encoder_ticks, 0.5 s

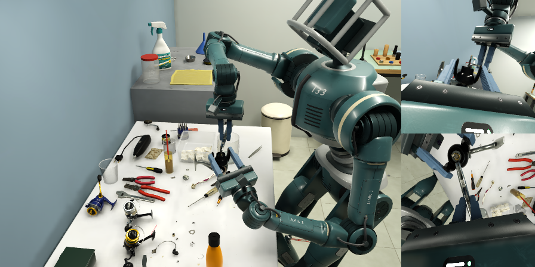R joints 111 17 -94 100 -69 89 19, 389 -8 1026, -2 -1 -100, 89 -45 -1, 12. L joints 6 17 -9 108 -53 56 -77, 426 71 1009, 22 -88 43, -98 -20 9, 56. Torso joints 354. Base. Camera 691 967 1609, -19 -85 -49, -97 23 -2
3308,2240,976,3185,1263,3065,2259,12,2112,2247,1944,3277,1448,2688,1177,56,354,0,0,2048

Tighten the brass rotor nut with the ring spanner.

3317,2214,981,3154,1287,3099,2303,0,2111,2247,1944,3278,1448,2687,1177,46,354,0,0,2048
